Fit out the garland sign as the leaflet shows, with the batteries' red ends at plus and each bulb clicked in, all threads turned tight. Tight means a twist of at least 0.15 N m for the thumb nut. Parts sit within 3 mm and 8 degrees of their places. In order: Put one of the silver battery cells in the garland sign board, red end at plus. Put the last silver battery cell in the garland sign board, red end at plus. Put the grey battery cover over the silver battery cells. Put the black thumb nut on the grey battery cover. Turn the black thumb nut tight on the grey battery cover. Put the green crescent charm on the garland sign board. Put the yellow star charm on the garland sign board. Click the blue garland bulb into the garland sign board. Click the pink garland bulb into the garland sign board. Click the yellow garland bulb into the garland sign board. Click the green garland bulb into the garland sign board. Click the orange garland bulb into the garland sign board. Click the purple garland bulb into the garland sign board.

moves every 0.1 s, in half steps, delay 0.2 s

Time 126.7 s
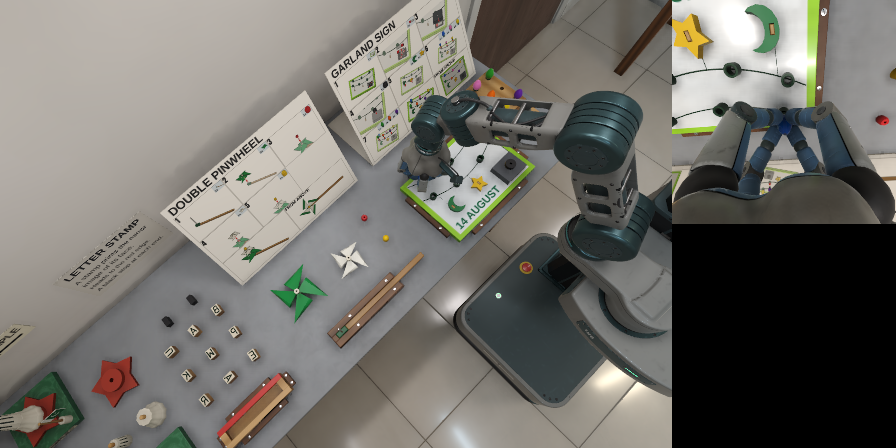C570 R525746371499600501401499512013t500485656i516500656m500517656r484500656e579646338

hold
R500516500
R500508500
R500502500
R500498500
hold
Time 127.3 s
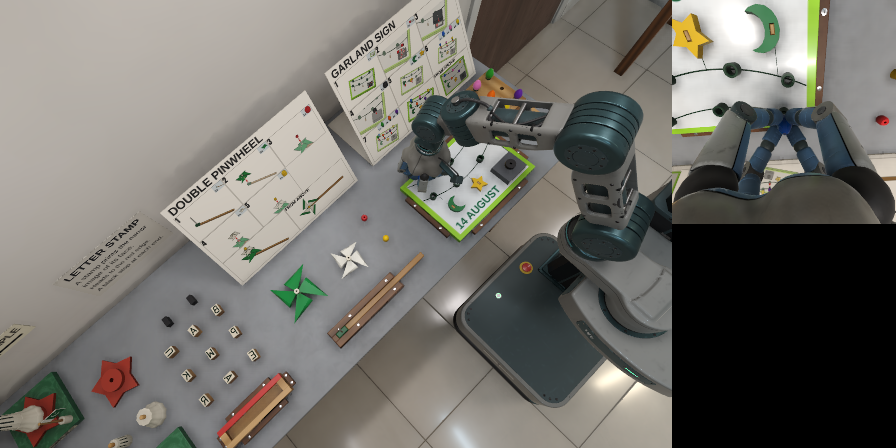C570 R525746371500600500401500512013t500485656i516500657m500517657r484500656e579646338

R500498500
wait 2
R500494500
R500490500
R500490500
hold
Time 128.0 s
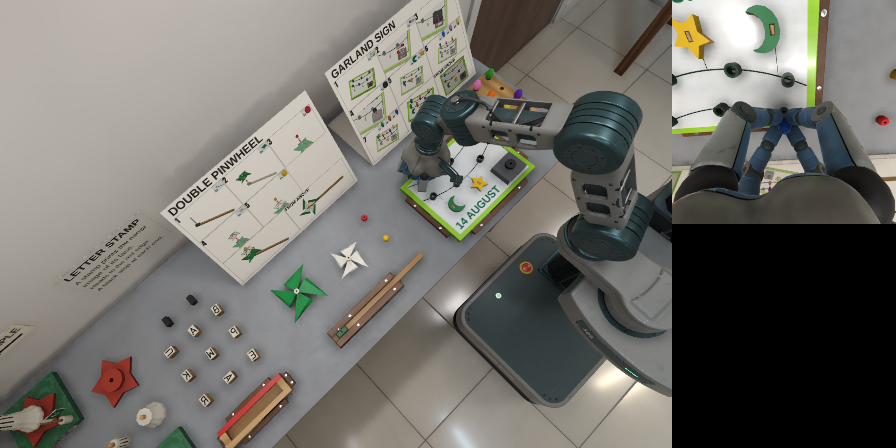C570 R525745371500600500401500512013t500485656i516500657m500517657r484500656e579646338

hold
R500502500t500516491i475500485m500475485r525500485
R500508500t500506498i491500496m500491496r509500496
R500508500t500499500i501500500m500501500r499500500
R500502500t500497500i503500500m500503500r497500500
R500490500t500495499i504500499m500505499r495500499
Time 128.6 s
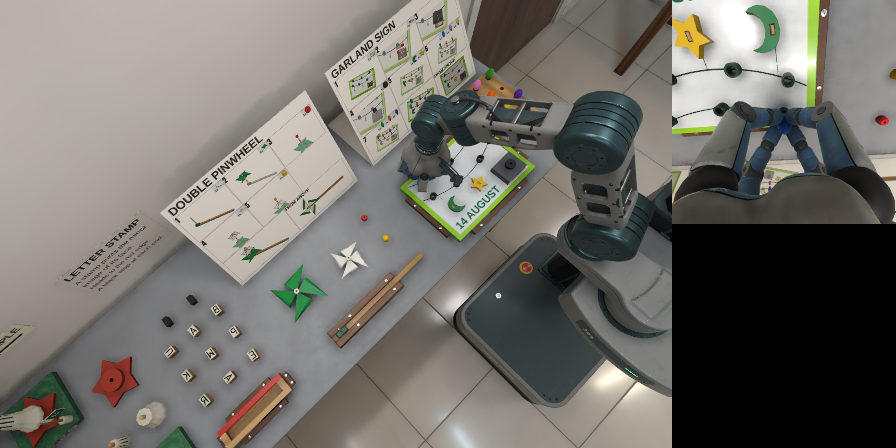C570 R525746371500600500401500512015t500484657i517500657m500517657r483500657e579646338

R502470501t500489500i510500500m500511500r489500500
R508444511m500509500
R517430527t500494501r494500501
R537442560m500502501
R556462588e533502540
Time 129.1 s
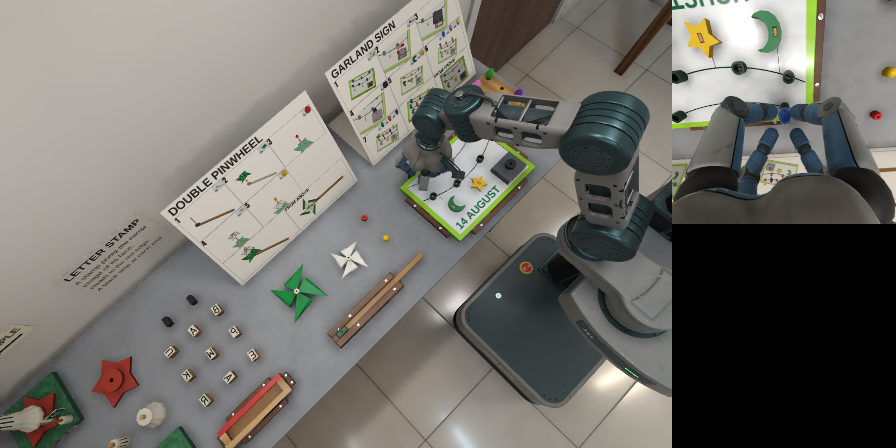C570 R526737373500600500401500512036t500472657i527500657m500528657r473500657e583644337

R564482603e533508553
R567496605
R565502604
R564500606
R566500607
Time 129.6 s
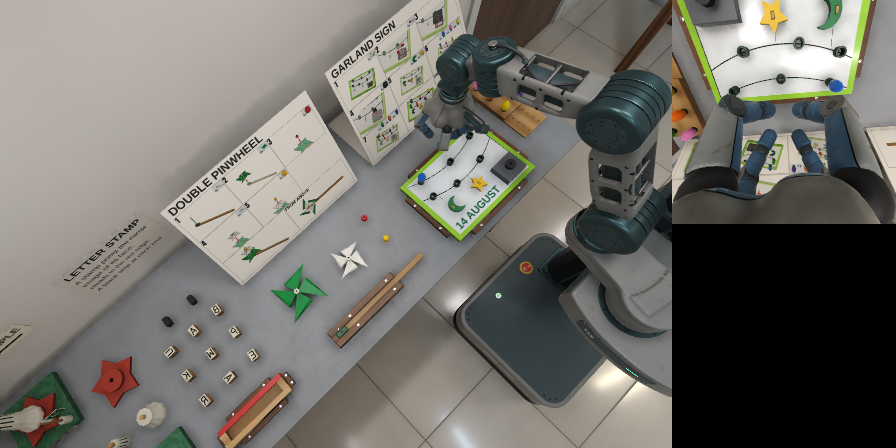C570 R541730398500600500401500512038t500472657i528500657m500529658r472500657e591646350

R566500607
R565502604
R565506604
R561526599
R554548587
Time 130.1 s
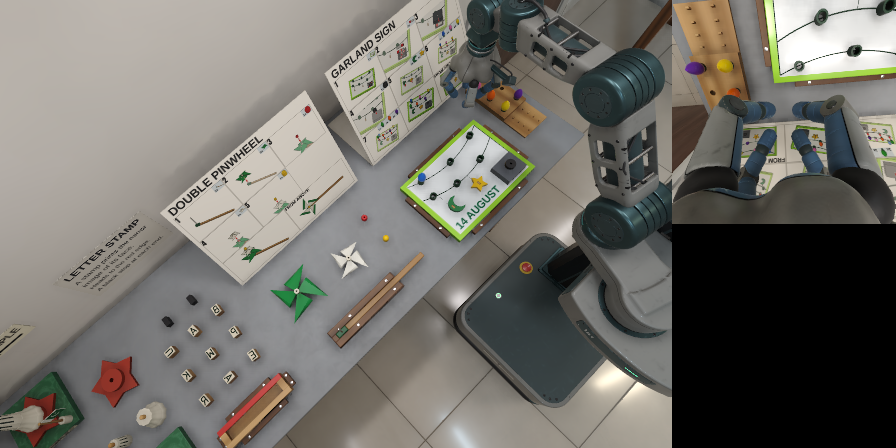C570 R560730429500600500401500512038t500472657i528500657m500529658r472500657e596656367

R534566556
R513572523
R500560504
R499540502
R500520500
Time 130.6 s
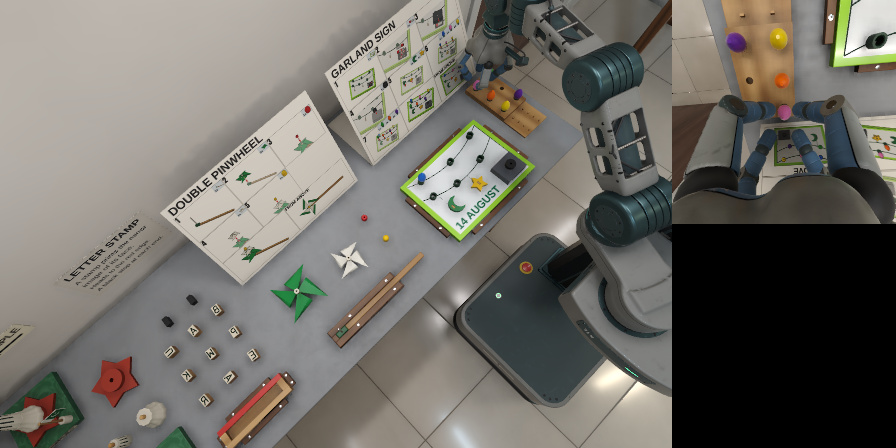C570 R568745442500600499401500512038t500472657i528500657m500529658r472500657e597667378

hold
hold
hold
R499500497
R497500496
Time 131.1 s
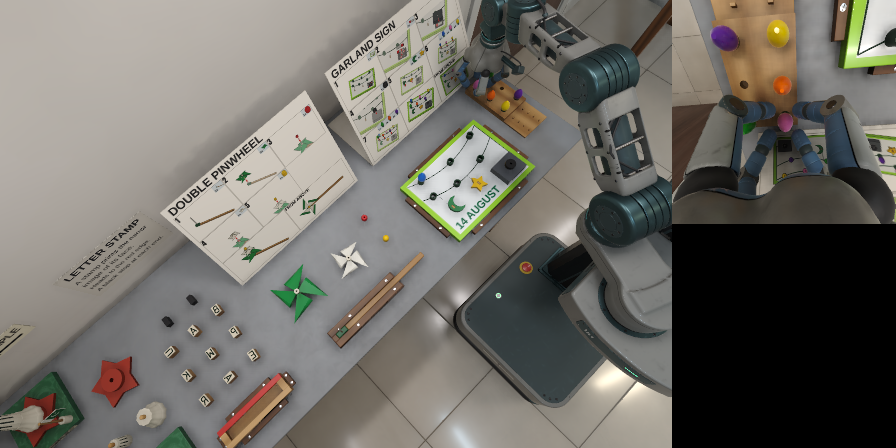C570 R568749442500600500401500512038t500472657i528500657m500529658r472500657e597667378

hold
hold
hold
Rt500511500i488500500m500487500r512500500
hold
Rt500512500i488500500m500487500r512500500
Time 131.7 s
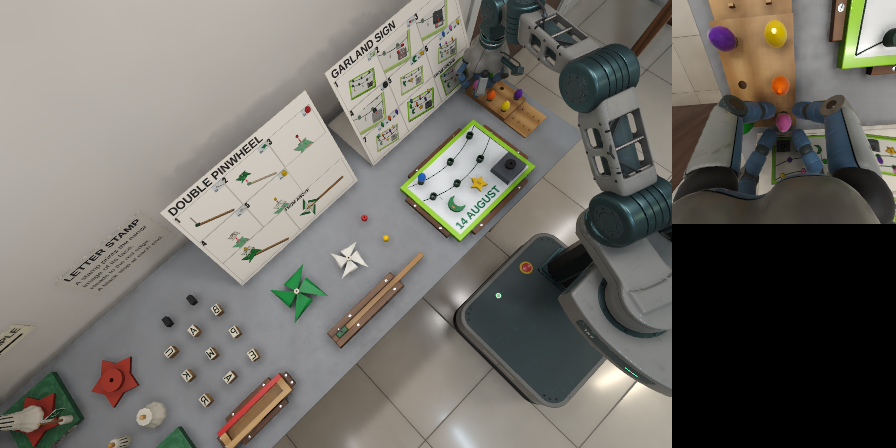C570 R568749442500600500401500512033t500474657i526500658m500526658r474500658e597667378

Rt500504498i495500497m500494497r506500497
Rt500511494i483500491m500482490r517500491
Rt500518488i472500481m500471480r528500481
Rt500521487i468500478m500467477r532500478
hold
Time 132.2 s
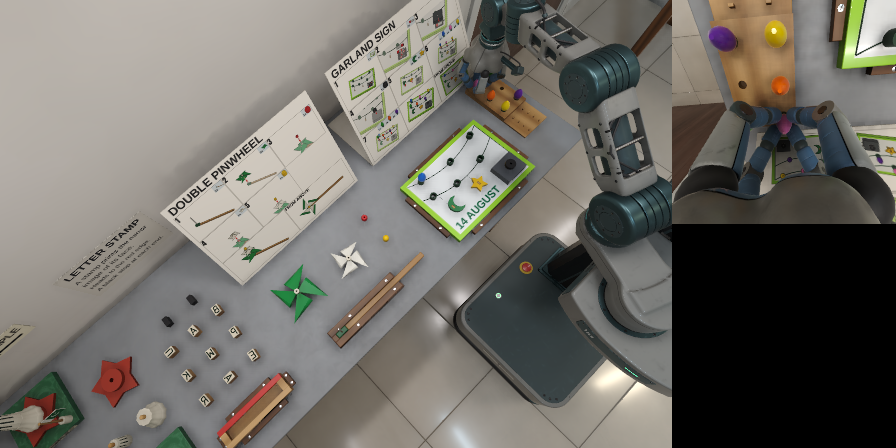C570 R568749442500600500401500512014t500483656i517500657m500517657r484500657e597667378

R500492500
R500476500
R497462489e508484489
R489456469
R477460441
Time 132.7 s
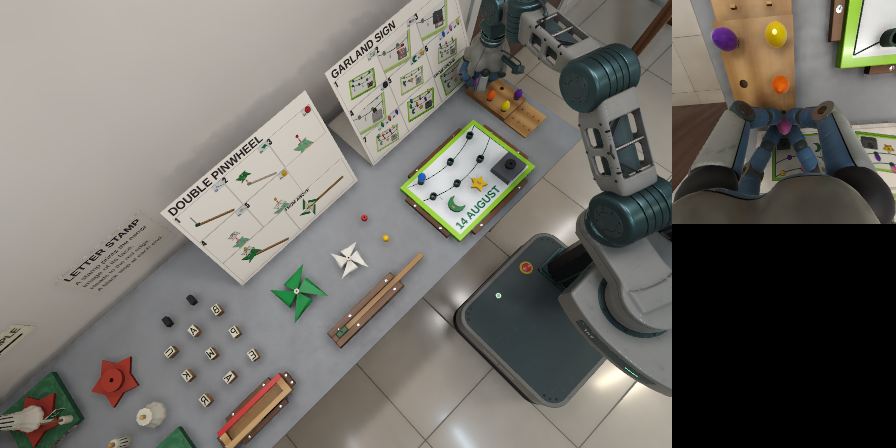C570 R567744441500600500401500512013t500484656i516500656m500516657r484500656e597665377

R461476410
R456490394
R456496389
R456498389
R454500388
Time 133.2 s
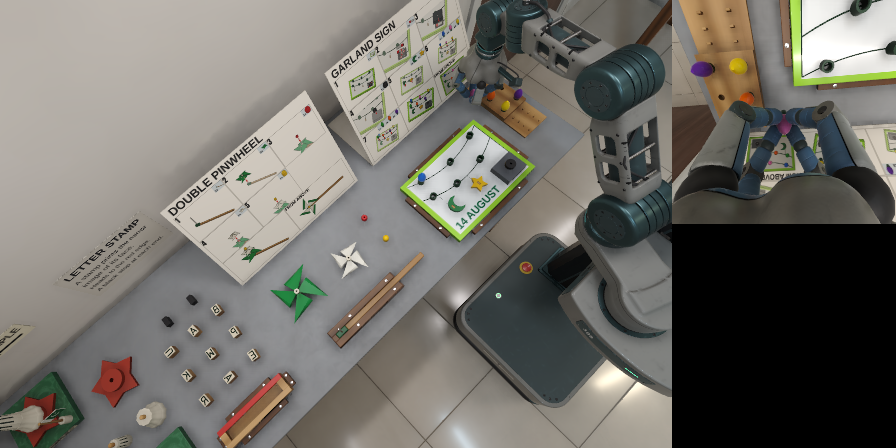C570 R560739421500600501401500512013t500484656i516500656m500516657r484500656e596650360

R455500391e497472442
R458502395
R467506413
R474508437
R485508463
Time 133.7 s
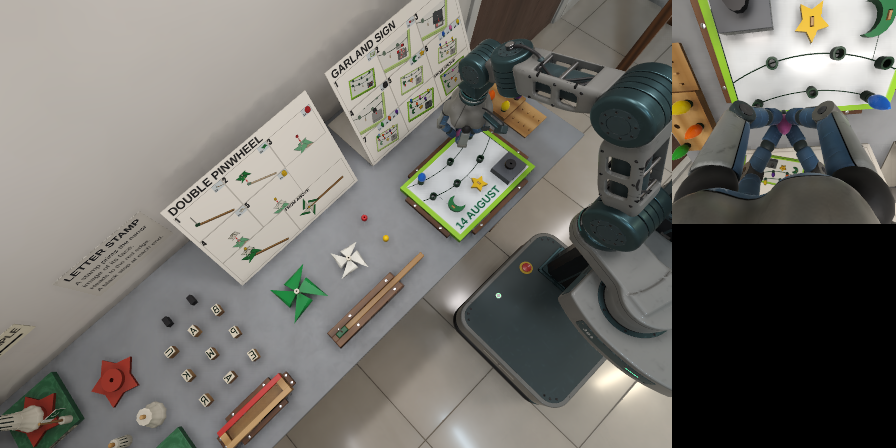C570 R547739390500600501401500512013t500484656i516500656m500516657r484500656e594643344

R495504484
hold
hold
hold
R498504499
